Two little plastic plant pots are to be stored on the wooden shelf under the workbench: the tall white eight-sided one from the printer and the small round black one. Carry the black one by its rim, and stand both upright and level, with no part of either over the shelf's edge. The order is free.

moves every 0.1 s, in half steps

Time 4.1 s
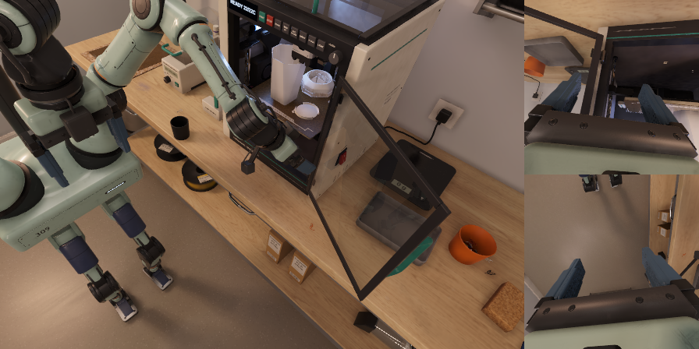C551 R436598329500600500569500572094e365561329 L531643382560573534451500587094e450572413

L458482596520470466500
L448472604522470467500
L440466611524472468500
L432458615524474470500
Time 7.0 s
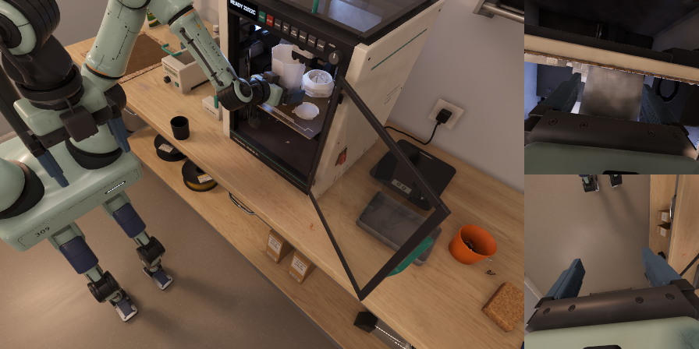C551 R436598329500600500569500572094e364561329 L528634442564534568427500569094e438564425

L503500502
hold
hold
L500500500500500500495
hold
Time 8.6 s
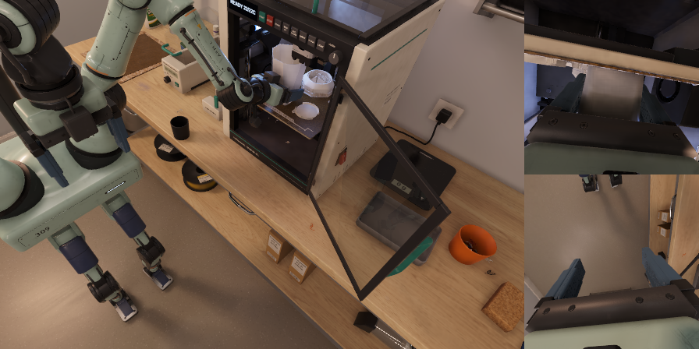C551 R436598329500600500569500572094e364561329 L528634442564534568427500569080e439564425

L485496486
L469496475
L457498463
L450500459
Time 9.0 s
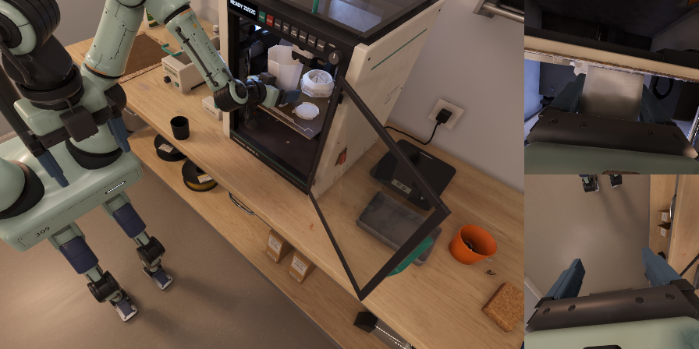C551 R436598329500600500569500572094e365561329 L524633439565534568427500569080e437563425

L448500453
L447500448
L445500435500496500500
L441502419500492500500
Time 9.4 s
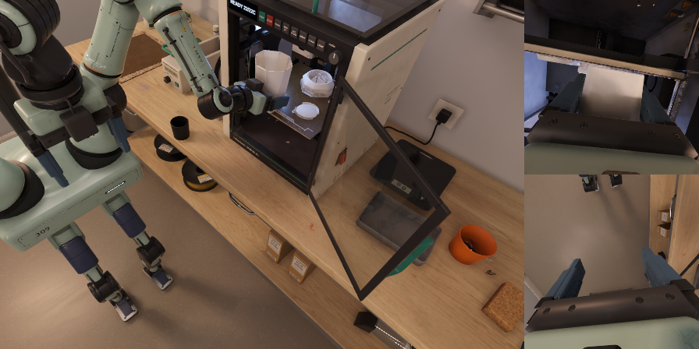C551 R436598329500600500569500572094e365561329 L515633430564534568427500569080e435562424

L437514405500482500500
L435526394500472500500
L438542389502466501500
L440554388501466503500e587562415
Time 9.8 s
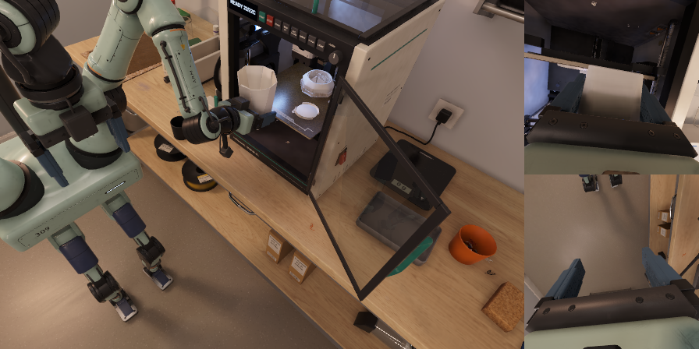C551 R436598329500600500569500572094e364561329 L505637414555534576419501559080e443566416

L443566392501468503500e586574409
L447576397500470500500e572578401
L454588401500472500500e552576384
L458594406500476500500e528572373
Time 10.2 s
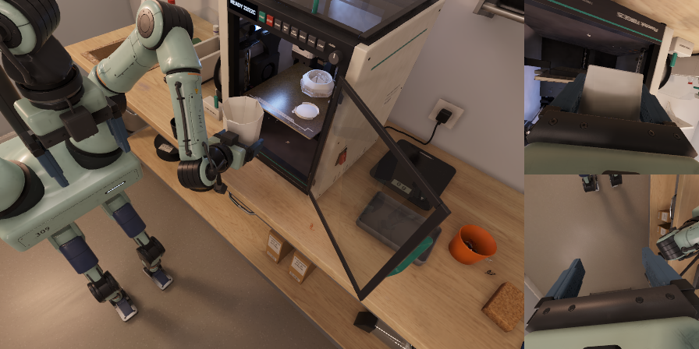C551 R436598329500600500569500572094e364561329 L496648397541534584410500544080e455578400

L463600409500480500500e511570367
L466604412500484500500e495572367
L472608418500486500500e482576369
L474612422500488500500e472582374
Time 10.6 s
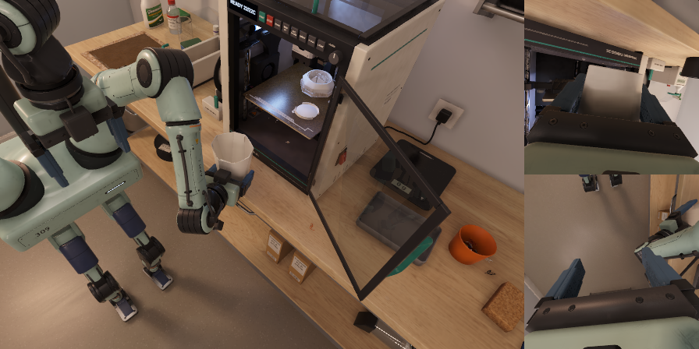C551 R436598329500600500569500572094e364561329 L491665382531534589406499533080e456590378

L478614427498492499500e463588381
L481614431498494499500e464594395
L484606440
L488596446
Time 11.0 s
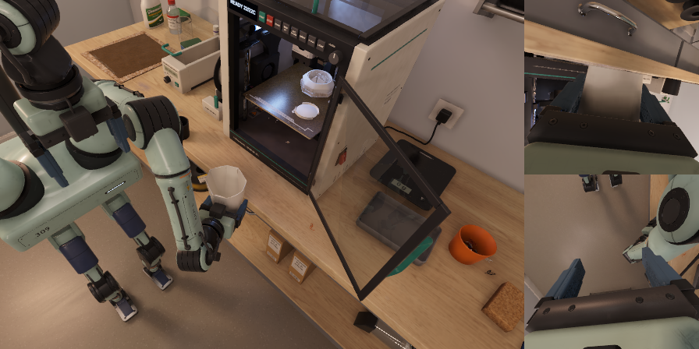C551 R436598329500600500569500572094e365561330 L488682372527534590404500529080e450605360

L490582457
L491566467
L495542481
hold
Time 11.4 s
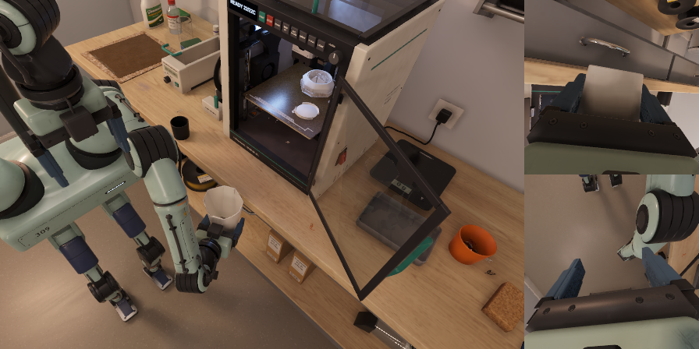C551 R436598329500600500569500572094e365561330 L486695365527534590404500529080e449617354

hold
hold
hold
R500502500 L500502500
R499510502e500510500 L499508502e492510498
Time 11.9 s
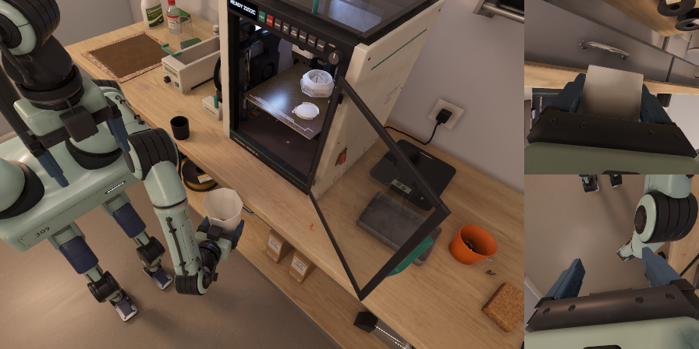C551 R436598329500600500569500572094e364561329 L486697364527534590404500529080e449618354

R499520502e501522503 L498518503e483522497
R497530501e501538505 L496530502e476536497
R497538501e503550506 L496538502e473550498
R499548502e505560508 L497548501500500500500e472562500
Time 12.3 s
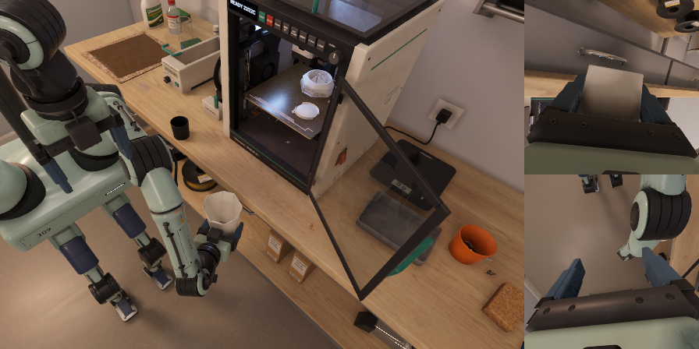C551 R436603329500600500569500572094e364566330 L485702365527534590404500529080e446623354

R500558500e503564506 L500556500e472570500
R501566498e501566505 L501566498e474578496
R501564498e501564505 L503564499e478576498
R501562498e502562504 L501562498e482572499
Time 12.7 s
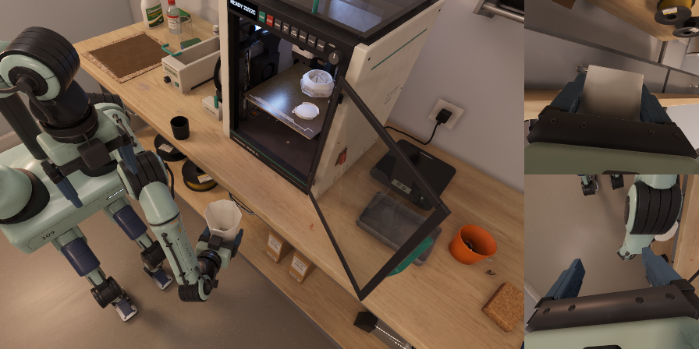C551 R436614329500600500569500572094e365576331 L485712365527534590404500529080e442635354

R501556498e502560504 L502556497e486566501
R500556500e502558504 L501554498e487564499
R500556500e502558504 L501554498e488564500
R500558500e502558501 L501556498e489564498
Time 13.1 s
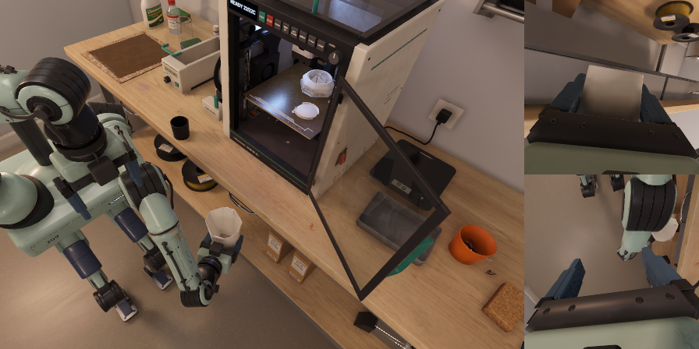C551 R436623329500600500569500572094e365586332 L485722365527534590404500529080e439646354

R501558498e503558499 L501558498e490564497
R501556498e503558499 L500556500e492560498
R501558498e503558499 L500558500e492560498
R502560501e503558499 L501560498e493562496
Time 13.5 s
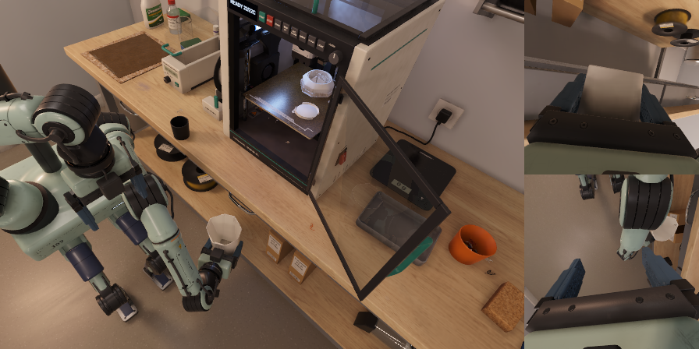C551 R436633329500600500569500572094e365596332 L485731365527534590404500529080e438656353

R500558500e502558497 L501558498e495560497
R501558498e502558497 L503558499e496560495
R501558498e502558497 L503558499e496558495
R501556498e503560495 L500556500e497556494
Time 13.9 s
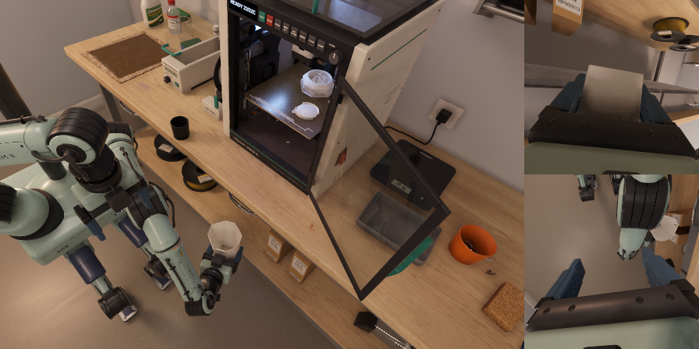C551 R436642329500600500569500572094e365605331 L486741365527534590404500529080e437666353

R500556500e503560495 L500556500e497556494
R500556500e503562495 L500556500e497554494
R500560500e503562495 L501560498e498558492
R500558500e504564493 L501558498e498556492
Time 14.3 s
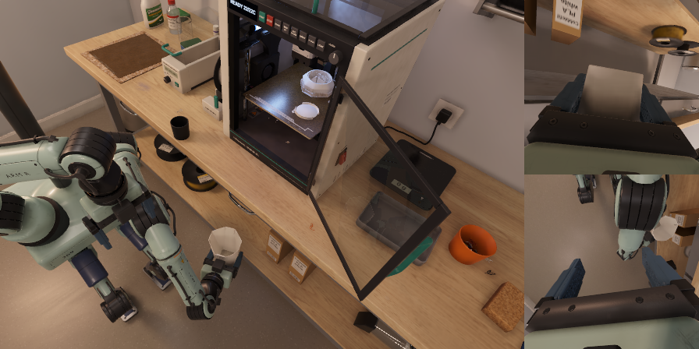C551 R437652329500600500569500572094e365615330 L486750364527534590404500529080e437675352

R500560500e503564490 L501558498e497556489
R500556500e503562490 L500556500e497552489
R500556500e502558492 L500554500e497550489
R500554500e501556491 L500552500e497548489
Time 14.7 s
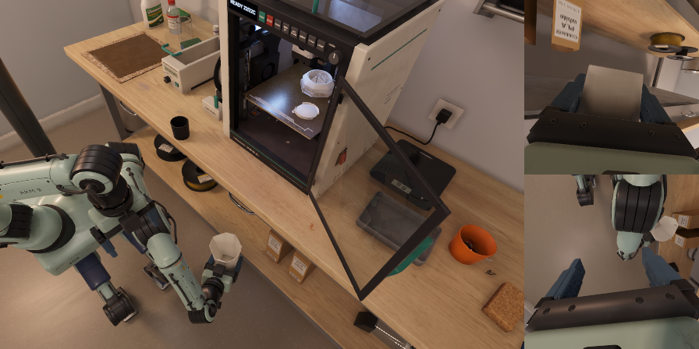C551 R437661329500600500569500573094e366626329 L486760364527534590404500529080e436683350

R500552500e501552491 L500552500e495546488
R499548502e498548492 L500548500e495544488
R499542502e500544493 L500542500e493538489
R499534502e500536496 L500532500e493530489
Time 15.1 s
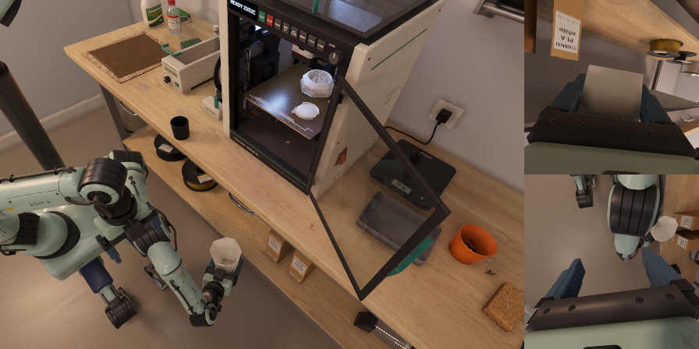C551 R436669329500600500569500573094e366634327 L486767364527534590404500529080e435691348

R499522502e499522497 L500522500e492522490
R499512502e499510497 Le492512493
L498506499
hold
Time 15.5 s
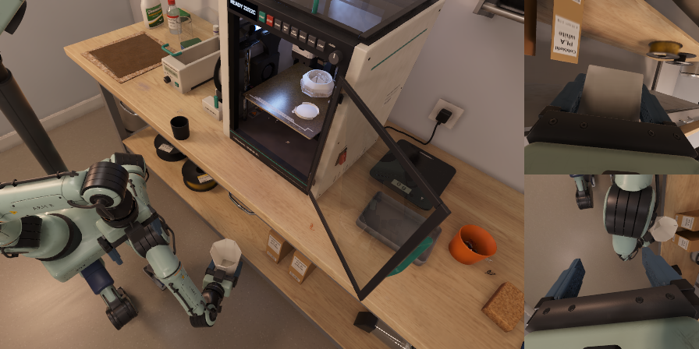C551 R436671329500600500569500572094e365637327 L486769364527534590404500529080e434693347

R501502498
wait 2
L502504501
L508518510
L516536521500498500500
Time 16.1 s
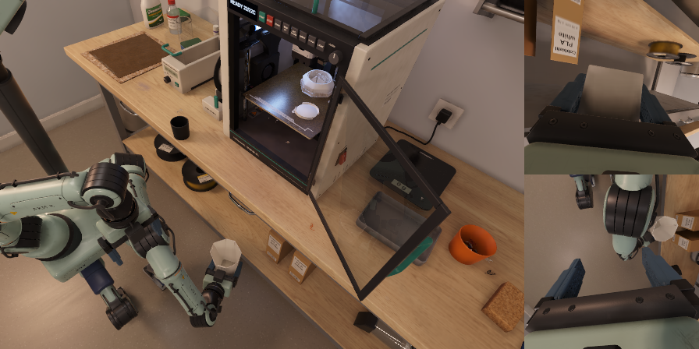C551 R436671329500600500569500572094e365637327 L486770365527534590404500529080e434694347

L523556544
L530570564
L531580585
L533586598
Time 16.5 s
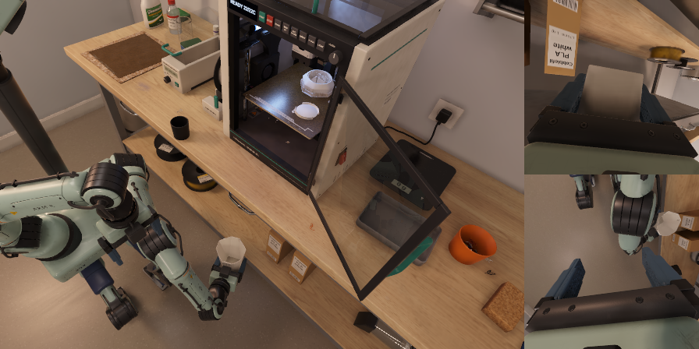C551 R436671329500600500569500572094e365637327 L490780374526534590404500528080e438701348

L530588606
L531586609
L530586611
L531584609
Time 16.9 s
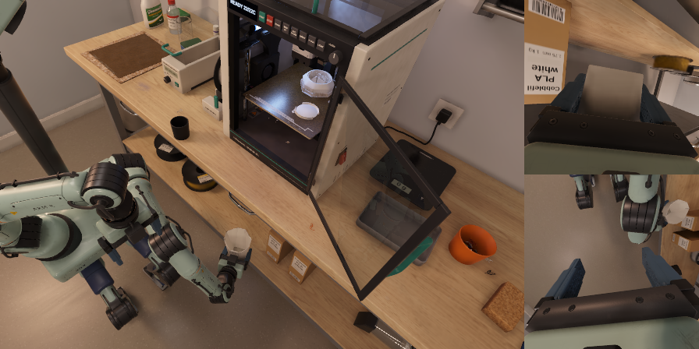C551 R436671329500600500569500572094e365637327 L495795391526534590404500528080e444710351

L531584609
L529580605
L528574595
L526564582
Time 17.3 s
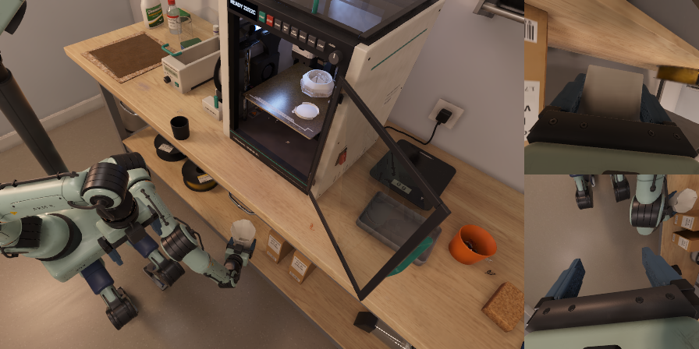C551 R436671329500600500569500572094e365637327 L500808409526534590404500528080e450722357

L523552567
L520544556
L518536545
L518530536
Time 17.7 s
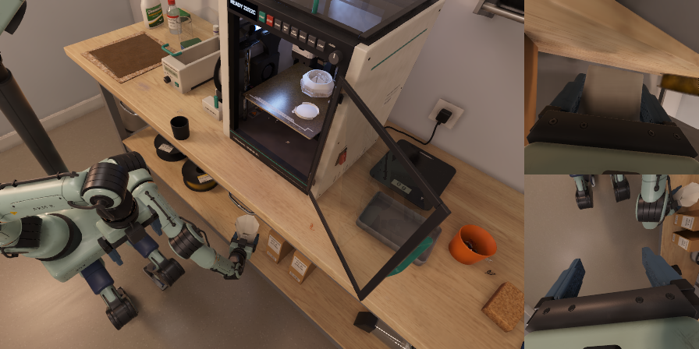C551 R436671329500600500569500572094e365637327 L504816419526534590404500528080e453730363

L512520523
hold
hold
L500502500
hold
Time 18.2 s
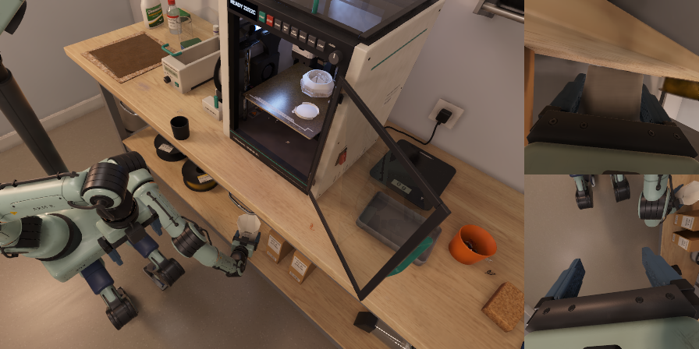C551 R436671329500600500569500572094e365637327 L505819422526534590404500528080e454733365

hold
L500502500
L500506500
L500512500
L500514500
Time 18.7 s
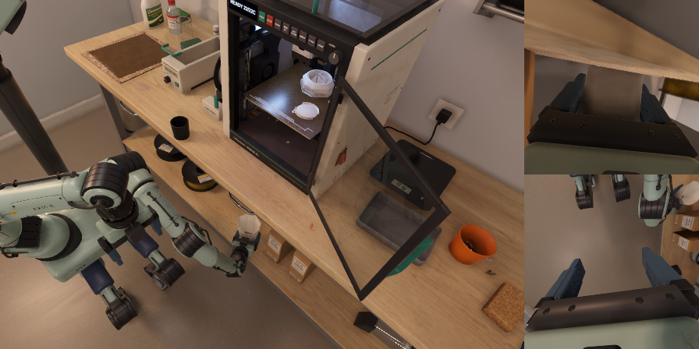C551 R436671329500600500569500572094e365637327 L505820422526534590404500528080e454734366

L500516500
L500514500
L500514500
L500500500
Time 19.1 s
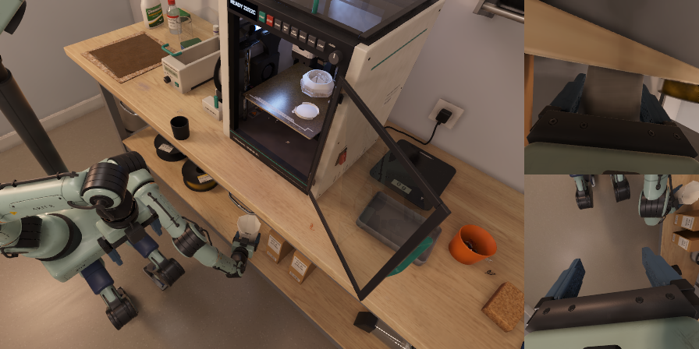C551 R436671329500600500569500572094e365637327 L506821422526534590404500528080e454736367

L499498497
L499498497
hold
hold
hold
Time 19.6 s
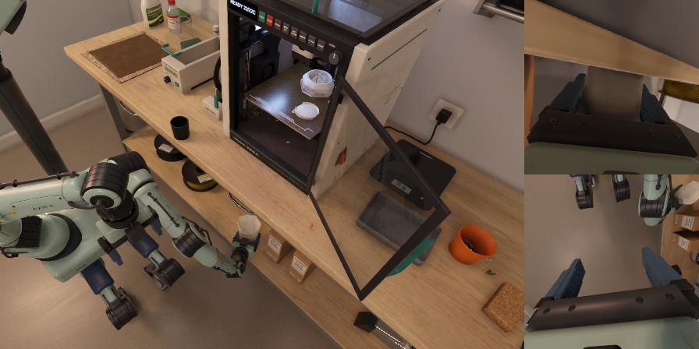C551 R436671329500600500569500572094e365637327 L505821422526534590404500528080e454736366

L500500500500500500514
hold
hold
hold
L498500496
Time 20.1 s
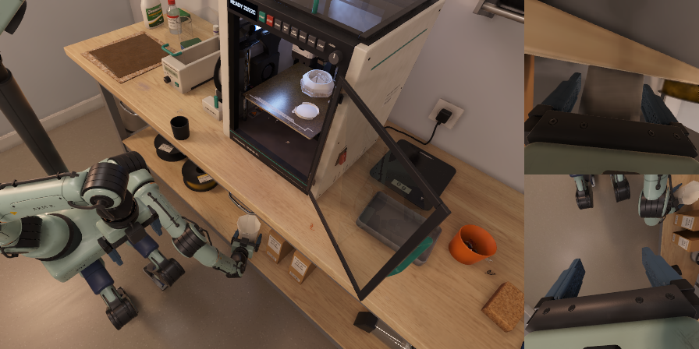C551 R436671329500600500569500572094e365637327 L505821422526534590404500528094e454736366

L495500481497500501500
L488500461495500501500
L484500444492500502500
L482500436488500505500
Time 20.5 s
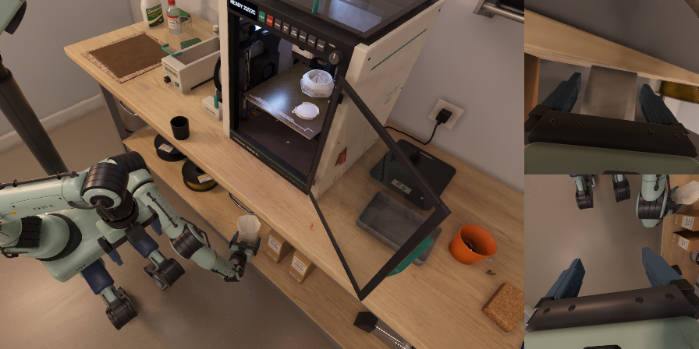C551 R436671329500600500569500572094e365637327 L504821416526537589404500528094e452734364

L481498433483500506500
L482494432475500506500
L482482429469502510500
L484468425462504510500
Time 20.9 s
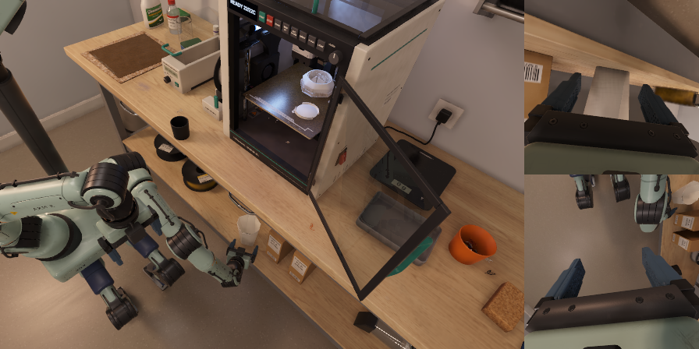C551 R436671329500600500569500572094e365637327 L501820404525550583404500529094e452726360

L485452424458506512500
L487440423455506513500
L489432424456508516500
L488426426455510518500
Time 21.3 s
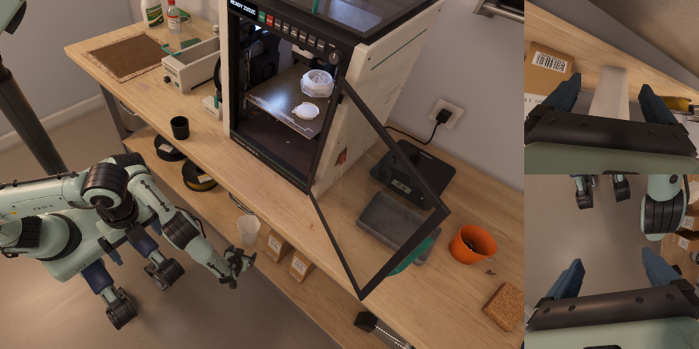C551 R436671329500600500569500572094e366637327 L499810392523571567406500533094e452704358

L486420429455512518500
L483414430455512518500e510360557
L480410435458514517500e508364572
L476406437459516518500
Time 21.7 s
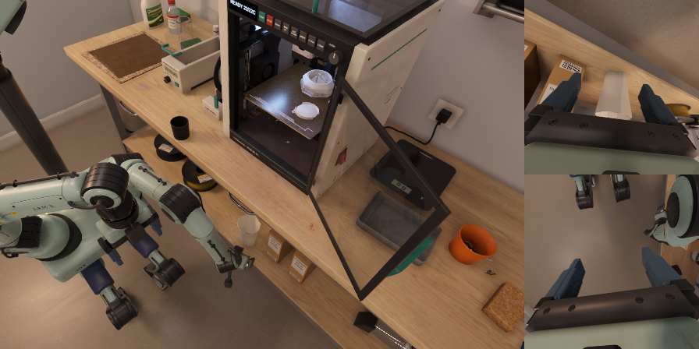C551 R436671329500600500569500572094e366637327 L496796380520587545408500540094e453681366

L468402444461518519500
L460398449460520521500
L449394456463522520500
L442390464465526521500
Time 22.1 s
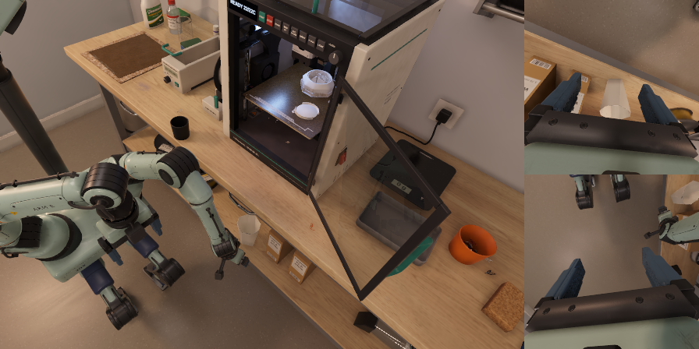C551 R436671329500600500569500572094e366637327 L489779372514597522414500550094e452660382

L432388474469528521500
L423386485472530520500
L416388497477530519500
L413388507481530517500
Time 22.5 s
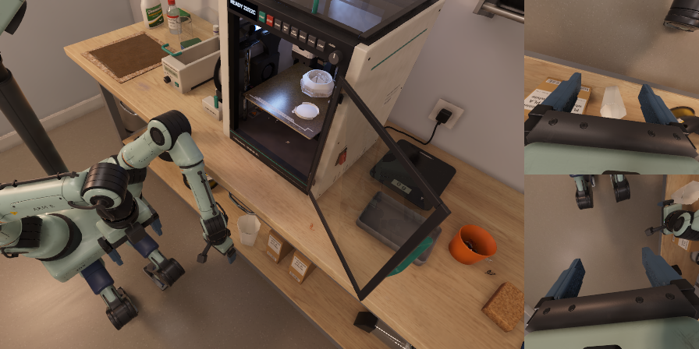C551 R436671329500600500569500572094e366637327 L477761369505600505423501564094e446645401

L413392518485530517500
L414392528489530514500
L417394539493528512500
L423392548495524509495
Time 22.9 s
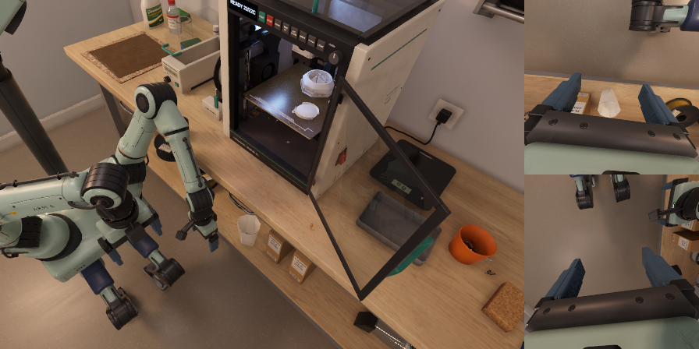C551 R436671329500600500569500572094e366637327 L463743374499600498435501576094e434636421

L434392561498518503500
L443392569502514501495
L454392578506508497500
L463392583511504493495
